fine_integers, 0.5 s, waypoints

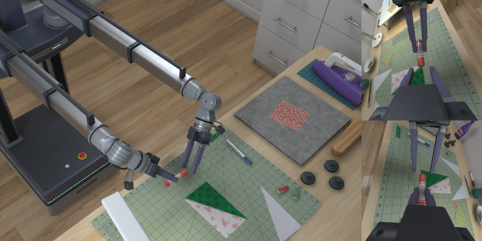R 959 6 102, 39 57 -72, 90 -9 42, 18. L 966 78 101, 27 -64 -72, -90 9 -42, 43. Camera 1532 -551 1348, -45 46 -76, 69 73 3
95894,629,10152,-19372,-20335,-11180,1770,96588,7769,10059,16895,-21716,10646,4301

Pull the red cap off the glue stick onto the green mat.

95886,633,10178,-19372,-20339,-11168,1,96325,5531,10160,16897,-21709,10637,3801
